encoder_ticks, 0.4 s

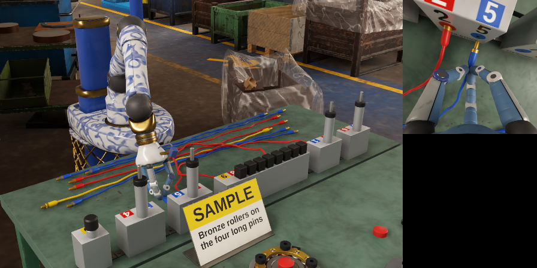R joints 17 41 -10 85 25 37 63, 641 -214 57, 37 -1 -93, -23 -97 -8, 0, tips 0 -11 147, 6 4 148, -3 5 144. Torso joints 504. Base. Camera 1652 -839 764, -73 56 -40, 61 79 -1
2238,2514,1933,3011,2327,2469,2770,0,0,-11,147,6,4,148,-3,5,144,504,0,0,2048

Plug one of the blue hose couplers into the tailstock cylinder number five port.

2231,2537,1928,2968,2324,2487,2785,25,0,14,132,-23,-13,122,18,-10,126,504,0,0,2048
